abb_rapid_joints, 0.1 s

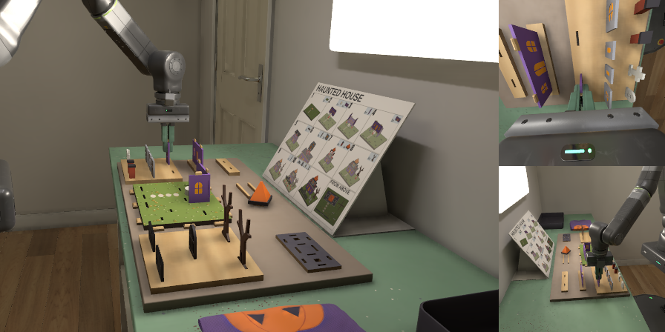R joints -22 49 85 0 47 122, 564 137 72, 0 0 -100, -99 17 0, 4. Torso joints 477. Base. Camera 165 -1072 366, 46 85 -26, 88 -47 4
MoveAbsJ [-22.4,48.6,84.7,-0.1,46.7,122.3], vmax, fine, tool0;
g_MoveTo 3.5;
Set_torso [477.2];
Set_base [0.0,0.0,0.0];

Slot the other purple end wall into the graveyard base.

MoveAbsJ [-22.4,46.7,84.5,-0.1,48.9,122.2], vmax, fine, tool0;
g_MoveTo 0.0;
